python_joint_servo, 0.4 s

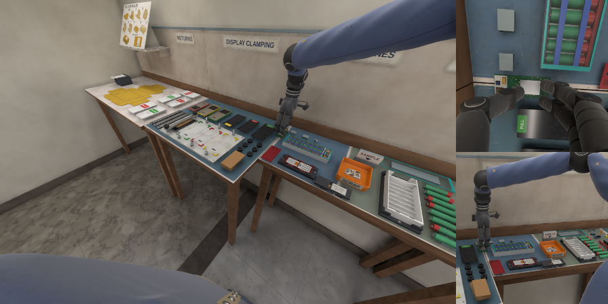R joints 120 -7 -129 70 -59 42 -5, 873 168 35, 0 1 -100, -99 12 0, 25, tips 0 -24 177, 15 23 178, -15 22 178. Torso joints 446. Camera 128 44 470, 64 41 -65, 53 -85 0
arm.servo_j([2.101, -0.115, -2.249, 1.228, -1.021, 0.730, -0.085])
arm.gripper.move(0.025)
arm.move_thumb(0.000, -0.024, 0.177)
arm.move_index(0.015, 0.023, 0.178)
arm.move_middle(-0.015, 0.022, 0.178)
torso.move(0.446)

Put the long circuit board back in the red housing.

arm.servo_j([2.085, -0.116, -2.250, 1.226, -1.016, 0.716, -0.081])
arm.gripper.move(0.024)
